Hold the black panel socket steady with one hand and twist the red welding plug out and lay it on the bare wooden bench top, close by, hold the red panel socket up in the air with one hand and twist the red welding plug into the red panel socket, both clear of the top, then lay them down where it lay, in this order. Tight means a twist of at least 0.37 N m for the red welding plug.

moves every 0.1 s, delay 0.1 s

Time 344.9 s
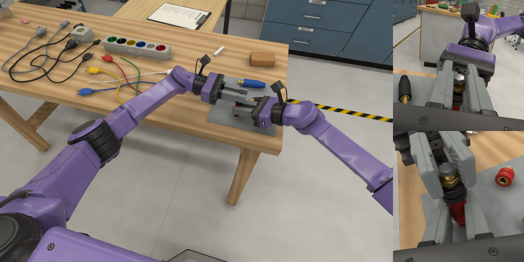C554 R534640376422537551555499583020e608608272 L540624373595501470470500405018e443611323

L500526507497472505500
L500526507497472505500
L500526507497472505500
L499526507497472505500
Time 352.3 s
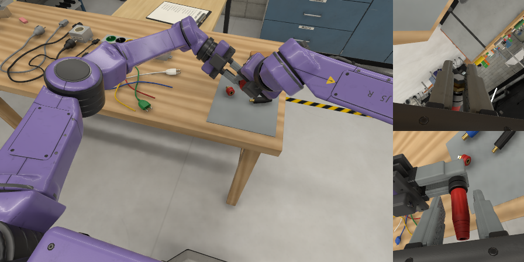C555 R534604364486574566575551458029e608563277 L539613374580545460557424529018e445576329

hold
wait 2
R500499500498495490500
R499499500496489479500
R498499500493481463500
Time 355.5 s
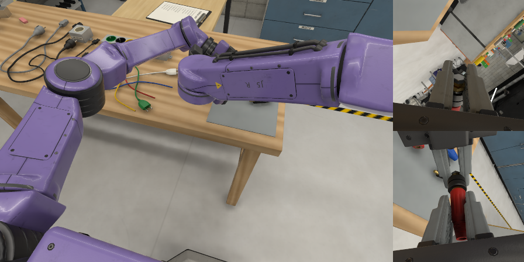C555 R532604364554558561548419533020e562537283 L539613374580545460557424530018e445576329

R500500499496491484500
R500500499497491484500
R499500499497491483500
R500500500497491483500
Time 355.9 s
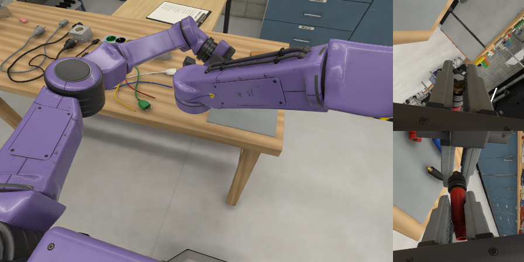C555 R532604363558550564530414541020e558536282 L539613374580545460557424530018e445576329

R499500500497491483500
R500500500497491484500e491500499
R500500499497491484500e496503502
R500500499497491484500e500505504
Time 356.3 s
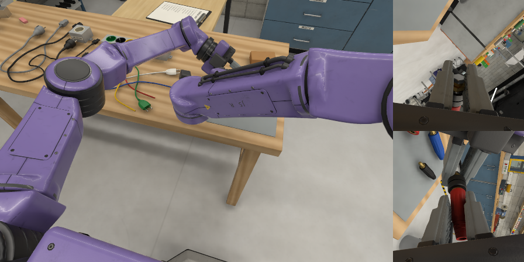C555 R532605363560542569509411546020e553535281 L539613374580545460557424530018e445576329

R500501499497491483500e501506505
R500501500497492483500e502507505
R500500499497492483500e502506504
R500500499497491483500e503506504
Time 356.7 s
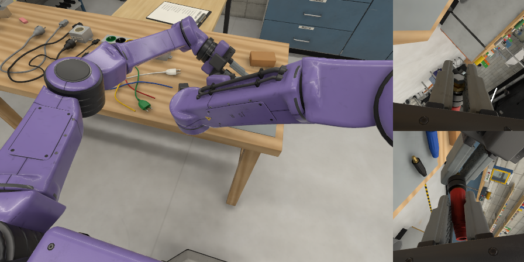C555 R532605363560533573489413549020e553537282 L539613374580545460557424530018e445576329

R500500499497491484500e503504503
R500500499497491484500
R500500500497491483500e501502502
R500500500497491483500e502503502
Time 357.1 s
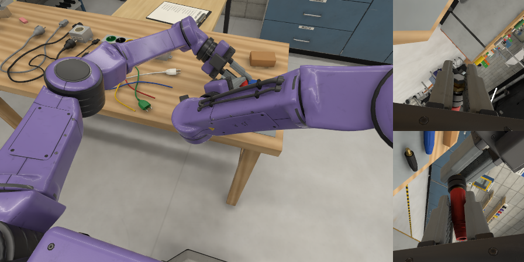C555 R532605363558525578469419549020e554538283 L539613374580545460557424530018e445576329

R500500499496491483500e505504503
R501500499497492484500e506504503
R501500499497492484500
R500501500497492484500
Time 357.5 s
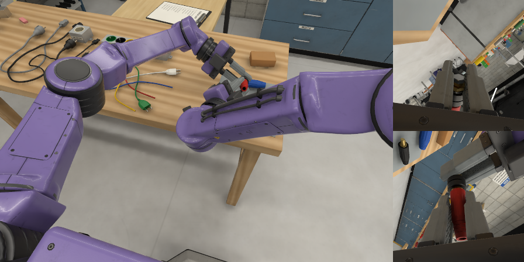C555 R532605363554518582450428548020e555539284 L539613374580545460557424530018e445576329

R500501500497491483500e500499499
R500500499497491483500e504500500
R501500499497491483500
R501500499496491483500e506500501
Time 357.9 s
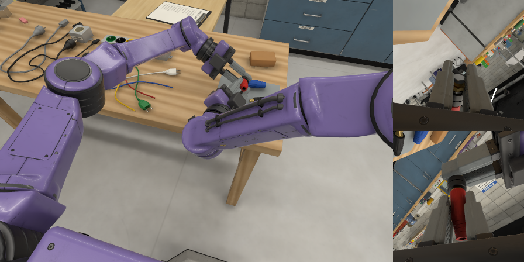C555 R533605363548511587433440545020e556539284 L539613374580545460557424530018e445576329

R501500500496491483500e507500501
R500500499497491484500
R501500500497492485500
R501500499498494489500
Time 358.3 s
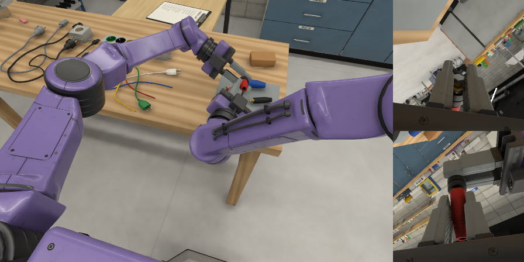C555 R533605363541507591420456540020e557539284 L539613374580545460557424530018e445576329

hold
hold
R500500500500500499500
hold
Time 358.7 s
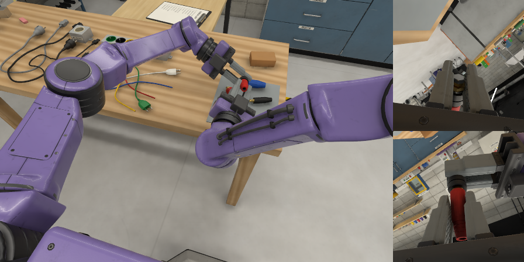C555 R533606363537505593414464536020e557538283 L539613374580545460557424530018e445576329

hold
R500499499499498496500
R500498497498495491500
R500498497498493487500e505496498
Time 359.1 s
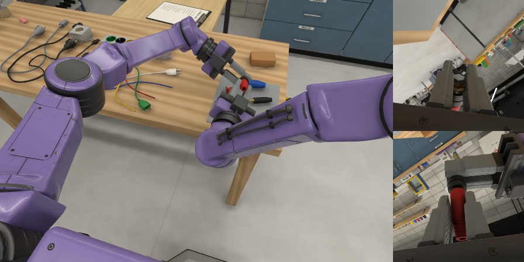C555 R533606363537505593413465536020e557538283 L539613374580545460557424530018e445576329

R500499498498491485500e510498499
R500500500500500501500e499500500 L500500500500500500500
Re495500499 L500500500
hold
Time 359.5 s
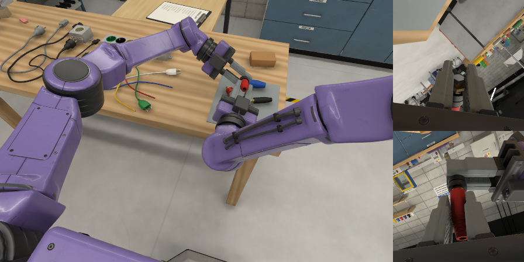C555 R533605362531503595408476531021e559537283 L539613374581544460557423530018e445576329

hold
hold
hold
R500499498501501502500
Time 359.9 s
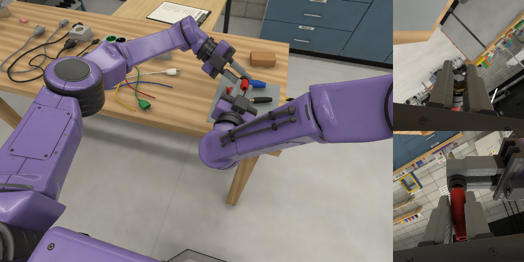C555 R533605363534504594410471534020e557537282 L539613374580545460558424529018e445576329

R499498497 L500499500499500498500
R499497495
R498497494500500502500
R498496492
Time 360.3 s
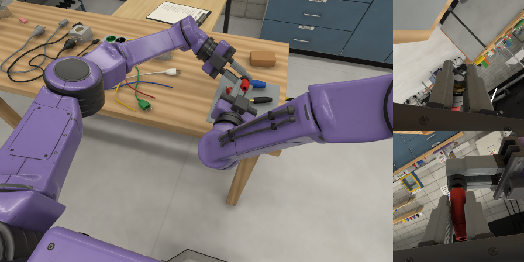C555 R533605362535504594411471535020e557536282 L539612373580544459557424530018e445576329

R498496491
R500500500 L500500500500500499500
R499501501
hold
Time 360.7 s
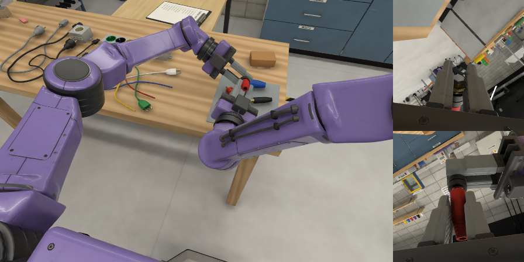C555 R533604362535505594411470535020e557536282 L539612373580544459557424530018e445576329

hold
hold
hold
R499500499500498497500e504501501
R499499498499495492500e508501501
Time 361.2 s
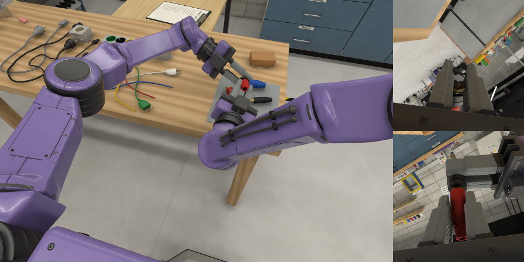C555 R533605362535504594411470535020e557536282 L539612373580544459557423530018e445576329

R499499498498493488500
R499499498497492485500 L500500500
R500500500501501503500 L500500500500500499500
hold
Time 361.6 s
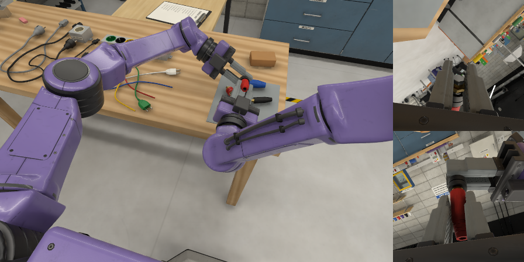C555 R533605362530503595407481530021e559536282 L539612373581542459556423530018e444576329

L500500500
R500500500
hold
R501499499500500501500
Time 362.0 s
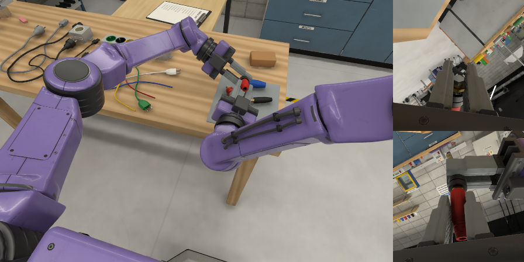C555 R533605362533503594409474533020e559537282 L539612373580543459556423530018e445576329

R500499500499499499500
R500500500499498498500
R500499499
R499499497
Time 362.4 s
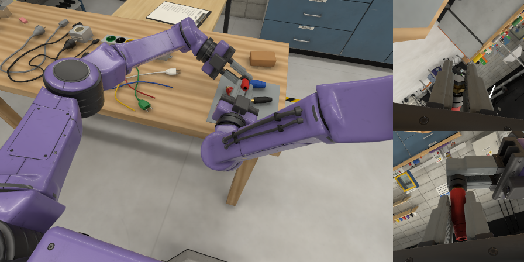C555 R533605362533503595409475532020e559536282 L539612373581542459555422530018e445576329

R499498495
R498497494500499499500
R498496493
R497496492 L499501501501500501500
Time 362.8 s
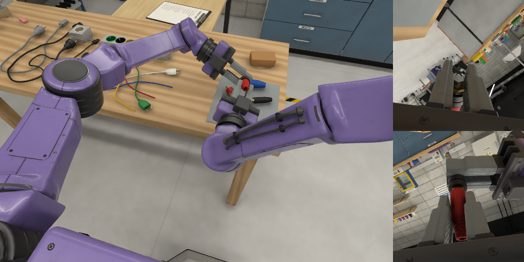C555 R533604361532503595408476532020e559536282 L539612372581541459555422530018e444576329

R497496491
R496495490 L499502503
R500500500500500500500 L500500500500500499500
R499501501 L500500501
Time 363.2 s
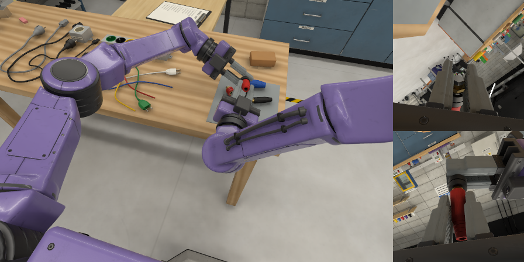C555 R533604360532504595408476532020e560535281 L539611372581541458555422530018e444576329

hold
hold
hold
hold
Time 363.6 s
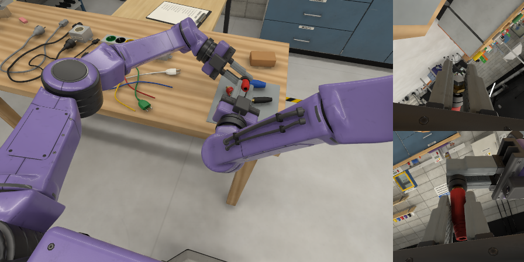C555 R533604361532503595408477532020e559535282 L539611372581541458555422530018e444576329

hold
R499500500500499499500
R499500500500498497500
R499500499499497496500
R499499498499497496500
R499499497
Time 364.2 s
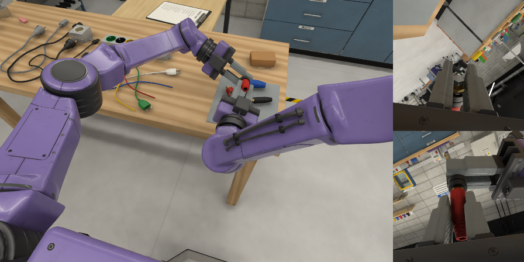C555 R533604361531503595407478531020e559535281 L539611372581540458554422530018e444577329

R498498496
R498498495
R497497494
hold
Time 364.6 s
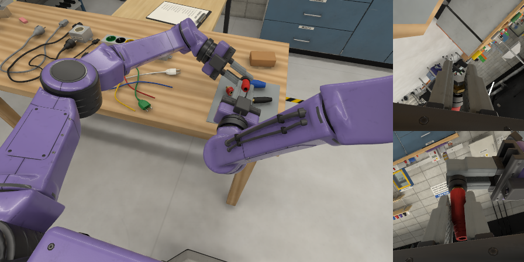C555 R533604360530503595407480530020e559534281 L540611371581540458554421530018e443577329

hold
hold
R498500499
R498501502
R498502505
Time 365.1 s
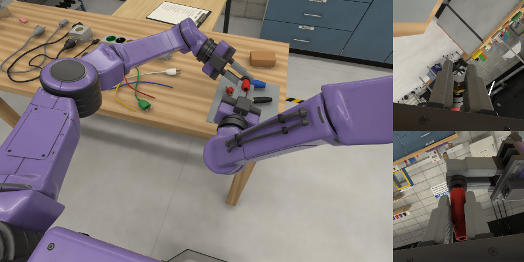C555 R533603360530503595407481530020e559534281 L540611371581540458554422530018e443576329

R498502506
R499502506501502504500
R499501504502504508500 L501500498500500501500
R500500503503506512500
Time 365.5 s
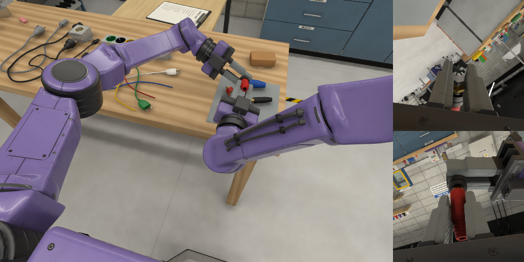C555 R533604361530503595407480530020e558535281 L539611372581541458554422530018e444577329

R500499503503507514500 L502499497
R500500503503507515500
R500500503503507515500
R500500503502505511500
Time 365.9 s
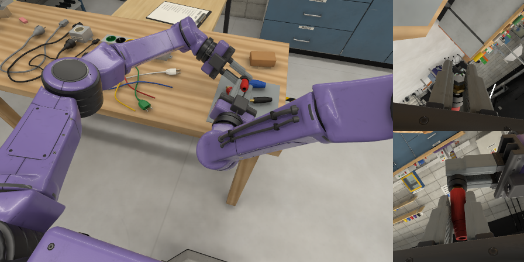C555 R533604361537504593412468536021e558537283 L539611372581542458556422530018e444576329

hold
hold
hold
R500500502
